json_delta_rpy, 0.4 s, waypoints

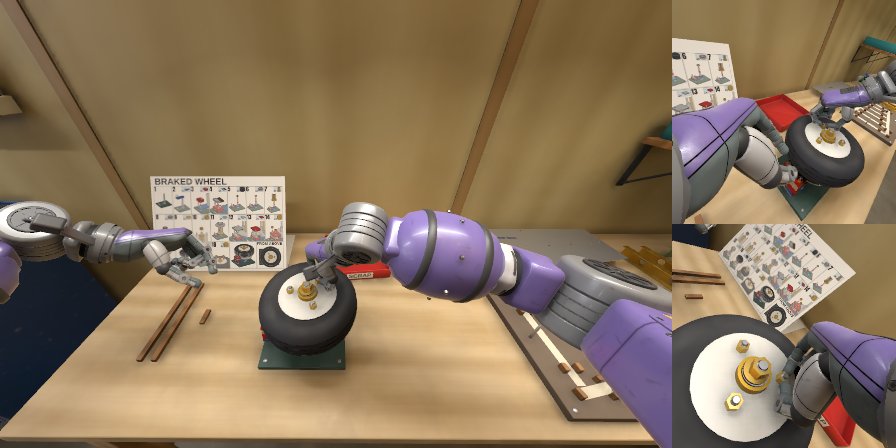R 500 33 975, 1 0 -100, 85 52 1, 2, tips 16 35 106, 18 58 108, 7 45 63, -10 43 56. L 454 247 1046, -32 -67 -67, -90 43 0, 9, tips 15 -30 125, 15 -64 125, 6 -44 74, -10 -40 66. Base. Head 0 34. Camera 165 -1 1358, 83 0 -57, 0 -100 0

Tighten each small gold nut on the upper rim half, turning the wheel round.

{"right": {"position": {"x": -2.0, "y": 2.4, "z": -2.0}, "rotation": {"roll": -0.2, "pitch": 0.2, "yaw": 0.7}, "grip": 0.08, "thumb": {"thumb_x": 0.1, "thumb_y": -3.6, "thumb_z": 0.1}, "index": {"index_x": 0.0, "index_y": 3.4, "index_z": 0.1}, "middle": {"middle_x": 0.0, "middle_y": -0.8, "middle_z": 0.6}, "ring": {"ring_x": 0.0, "ring_y": -0.9, "ring_z": -0.1}}, "left": {"position": {"x": -0.1, "y": 0.5, "z": -0.1}, "thumb": {"thumb_x": -0.5, "thumb_y": 0.6, "thumb_z": -0.1}, "index": {"index_x": -0.4, "index_y": -0.4, "index_z": -0.1}, "middle": {"middle_x": -0.2, "middle_y": -0.1, "middle_z": -0.4}, "ring": {"ring_x": 0.0, "ring_y": 0.0, "ring_z": 0.1}}, "base": {"forward": -0.5, "left": -0.3, "turn_left": 0.0}, "head": {"pan": -0.4, "tilt": -0.1}}
